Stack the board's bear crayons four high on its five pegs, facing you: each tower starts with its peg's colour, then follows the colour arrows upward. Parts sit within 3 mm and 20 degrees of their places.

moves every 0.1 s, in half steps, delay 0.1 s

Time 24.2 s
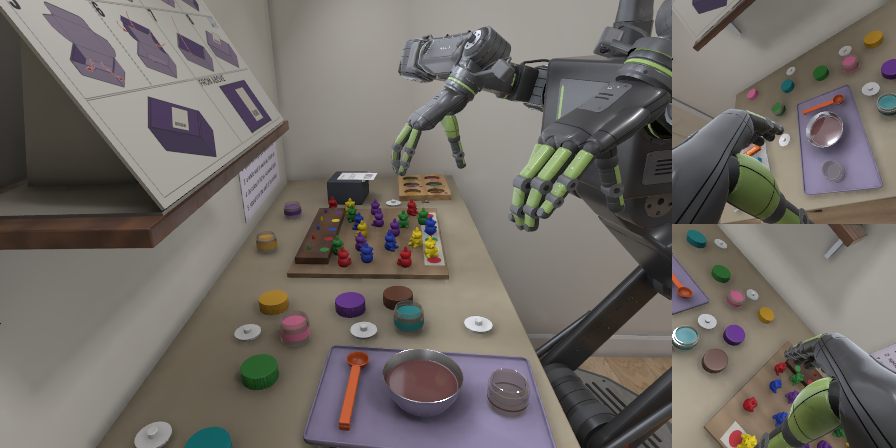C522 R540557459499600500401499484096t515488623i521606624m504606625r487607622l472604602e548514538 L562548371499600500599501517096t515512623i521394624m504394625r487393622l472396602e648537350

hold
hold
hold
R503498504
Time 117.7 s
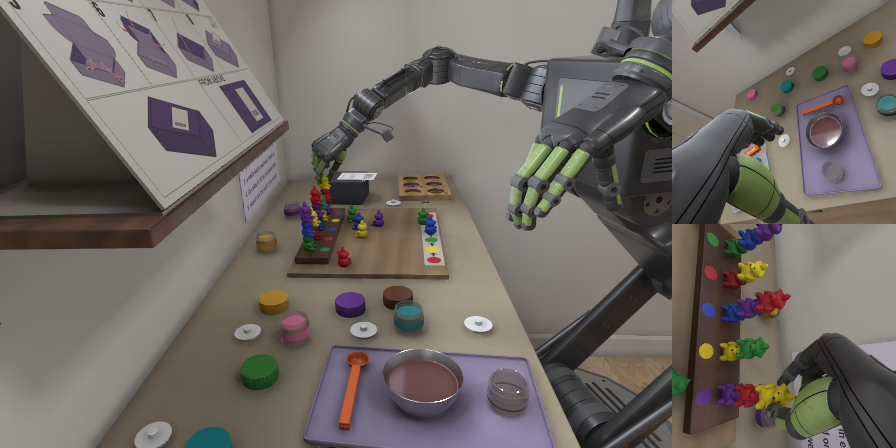C522 R484584541468589532429500430011t515528624i515564626m506544564r490541558l478541552e569520593 L562548370500600500599500517096t515512623i521394624m504394625r487393622l472396602e648537350

Rt500494500m500499507r500500504l501498503
Ri500504500m500499507r500499503l501498503
Rm500501506r500500502l500500505
R504496502m500501504r500500502l500500504
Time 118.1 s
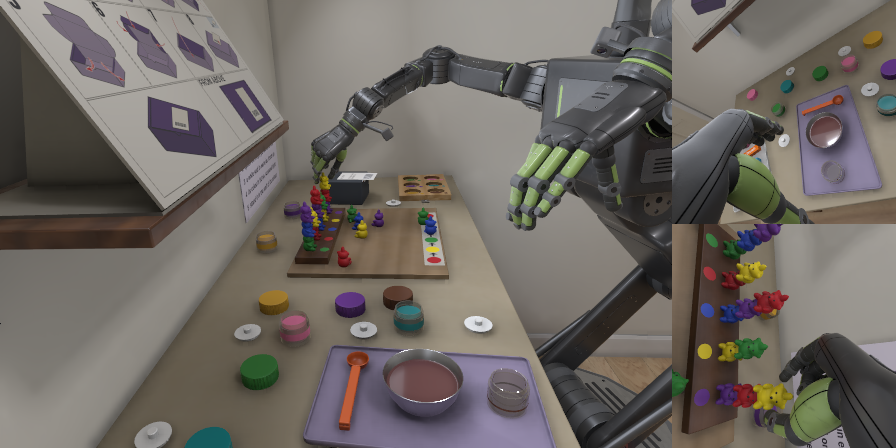C522 R484583541468589532429500430021t515521624i515572626m506543570r490541561l479539555e570520593 L562548370500600500599500517096t515512623i521394624m504394625r487393622l472396602e648537350

R504490502r500500502
R506480501500498500500r500500502l500500502
R521466495497490496500r500500502
R541458490494478494500
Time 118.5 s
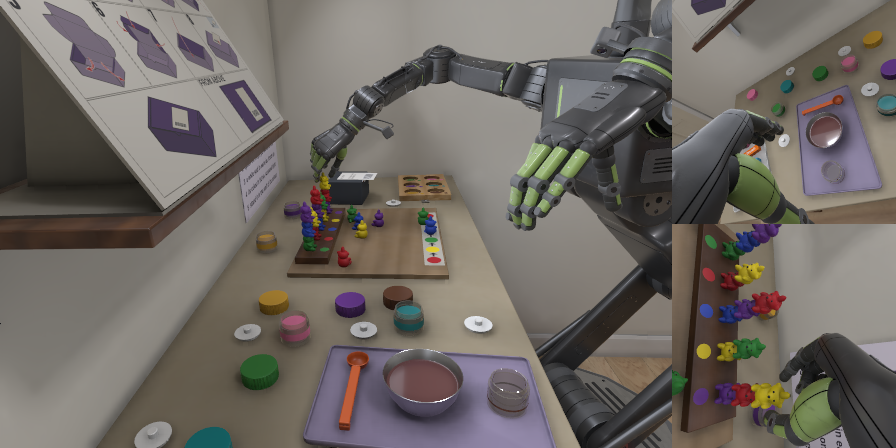C522 R485581541468589532429500429022t515521624i515572626m507544574r490541563l479539559e570520594 L562548370500600500599500517096t515512623i521394624m504394625r487393622l472396602e648537350

R570472483491460488500r500500502
R593494479489446483500e547512539
R605516474490438481500r500499501e541522533
R606532471491434479500e528528524
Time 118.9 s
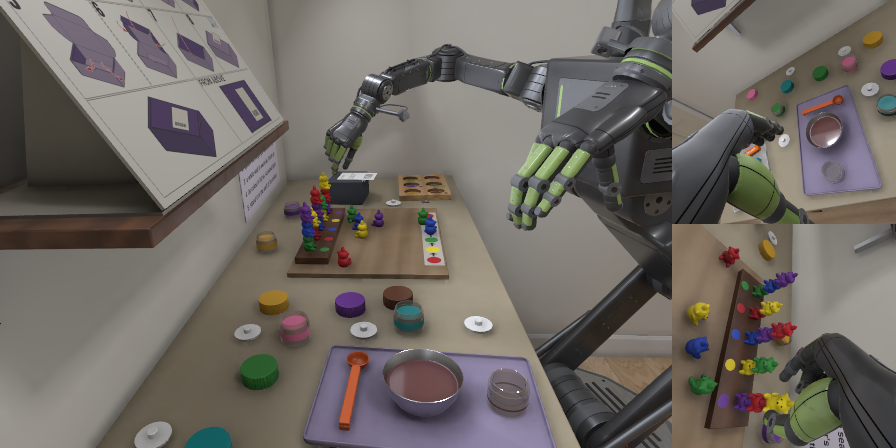C522 R498576538469593518451501413022t515521624i515572626m507544574r490541566l479539560e578520600 L562548370499600500599501517096t515512623i521394624m504394625r487393622l472396602e648537350

R607542469493434476500
R607542469495434475500
R607544469498434474500
R608544467502434476500
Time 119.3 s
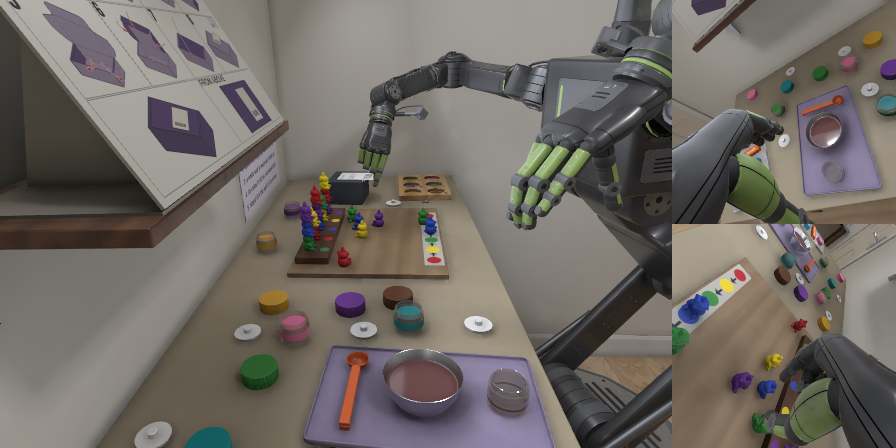C522 R521584531480598501497501400022t515521624i515572626m507544574r491540566l479539560e582526604 L562548370499600500599501517096t515512623i521394624m504394625r487393622l472396602e648537350

R603542469505438478500e468504478
R589538473507446479500e467496478
R562526481504462484500
R535514489502480492500
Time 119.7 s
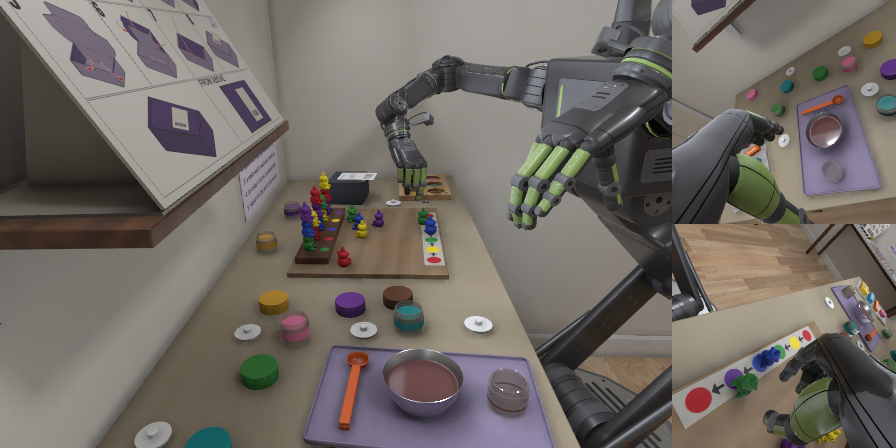C522 R543593524496600499541501409022t515521624i515572626m507544574r491540566l479539560e577527601 L562548370500600500599500517096t515512623i521394624m504394625r487393622l472396602e648537350

R515504497502492496500
hold
hold
R501516503500498500500
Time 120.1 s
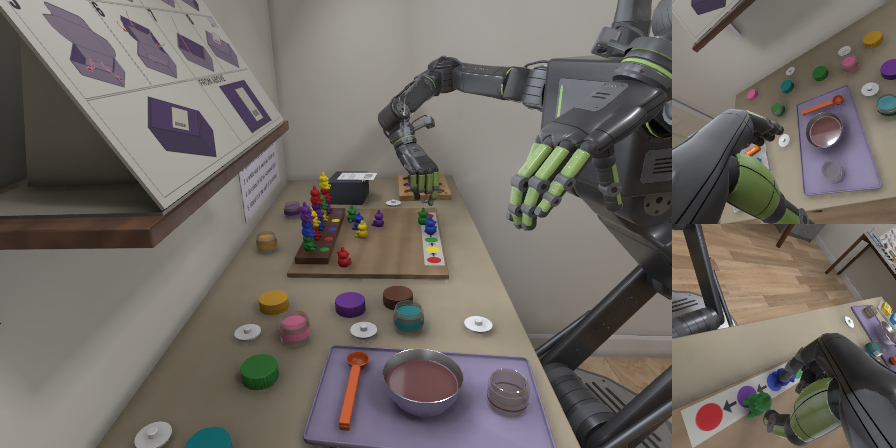C522 R548595523500600500550500413022t515521624i515572626m507544574r491540566l479539560e575528599 L562548370500600500599500517096t515512623i521394624m504394625r487393622l472396602e648537350

R501532503t500505500i500494500
R500540500498498499500
R500538500i500493499
R502530501t500504500i500493499
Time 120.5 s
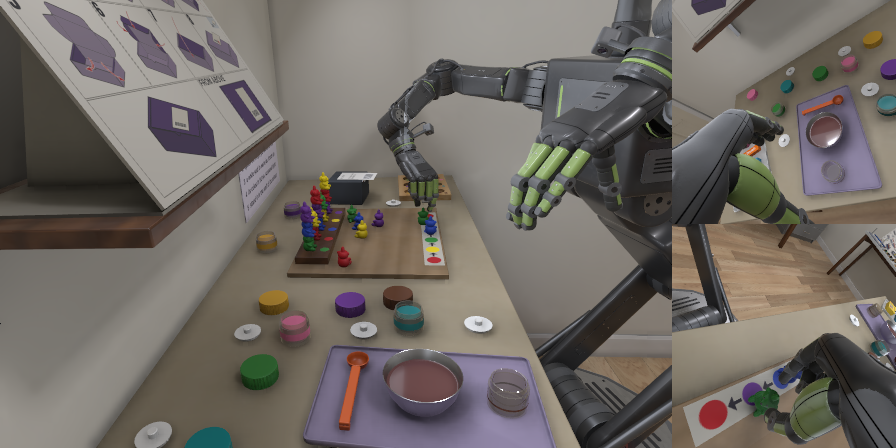C522 R548601523500600500551500414017t515524624i515568626m507544574r491540566l479539560e574530599 L562548370499600500599501517096t515512623i521394624m504394625r487393622l472396602e648537350

R502518501t500504500i500494500
R502508501
Rt500501500i500499500
Rt500504499i501496498m500500499r500501499l500500498
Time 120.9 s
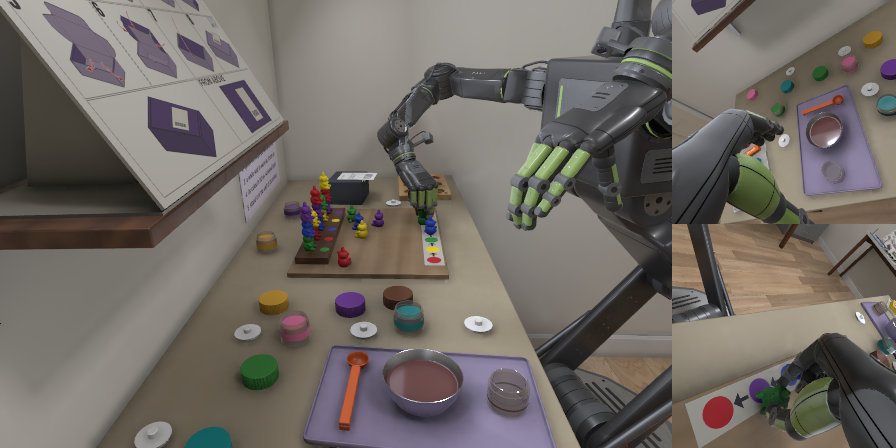C522 R548606523500600500551500414010t515528624i515563626m507544574r491540566l479539560e573532598 L562548370500600500599500517096t515512623i521394624m504394625r487393622l472396602e648537350

Rt500506498i501494497m500500497r500500497l501500497
Rt500508498i501493498
Rm500500497r500500497l501501497
R499498502m500500497r500500497
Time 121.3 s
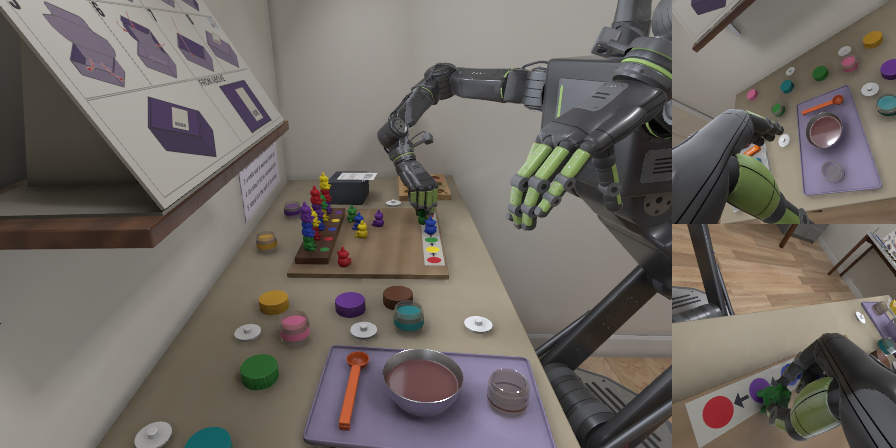C522 R548606523500600500551500414009t515529624i516561625m507544572r491540564l479539557e573532598 L562548370500600500599500517096t515512623i521394624m504394625r487393622l472396602e648537350

R492494498500504500500m500500497l500500498
R480488494500512500500m500500497r499500497l500500498
R452474483502528501500e488486489
R423462474501544503500t501507499m500500497r500501498l500501498e481476481
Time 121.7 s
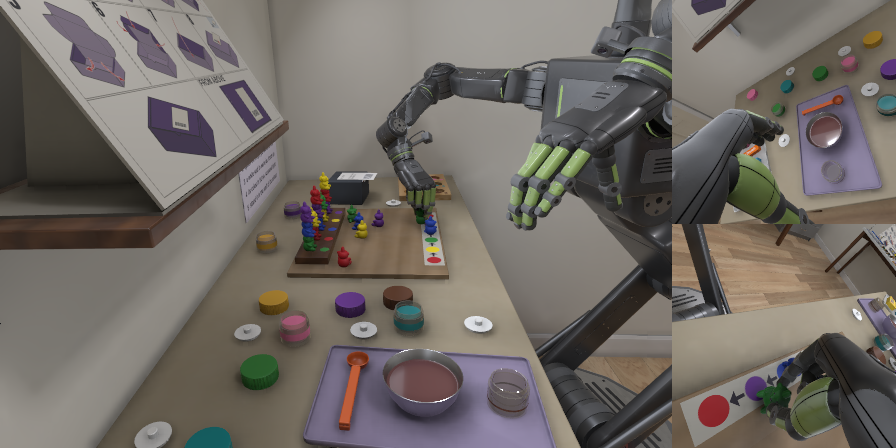C522 R546605522500600500547500412009t515529624i516561625m507544568r491540561l479540555e572532598 L562548370500600500599500517096t515512623i521394624m504394625r487393622l472396602e648537350

R404452467501554503500e474470472
R396448462502560501500e469470465
R392444460502562501500m500501499r499501499l500501499e467466460
R393444463502562501500e465460452
